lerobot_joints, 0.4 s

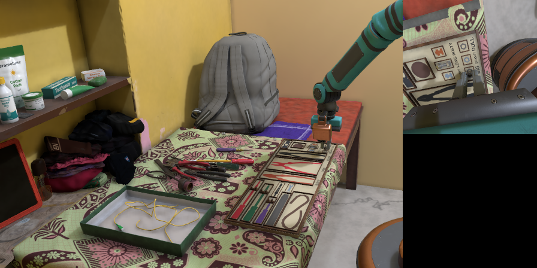R joints 81 10 125 0 45 -132, 153 -561 39, 0 0 -100, -78 63 0, 13. Base. Camera 931 830 725, -18 -91 -36, -97 23 -8
{"j1.pos": 80.7, "j2.pos": 9.7, "j3.pos": 125.1, "j4.pos": 0.0, "j5.pos": 45.2, "j6.pos": -131.8, "grip.pos": 12, "forward.pos": 0.0, "left.pos": 0.0, "turn_left.pos": 0.0}

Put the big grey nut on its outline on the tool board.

{"j1.pos": 80.7, "j2.pos": 10.6, "j3.pos": 125.6, "j4.pos": 0.0, "j5.pos": 43.8, "j6.pos": -131.7, "grip.pos": 10, "forward.pos": 0.0, "left.pos": 0.0, "turn_left.pos": 0.0}
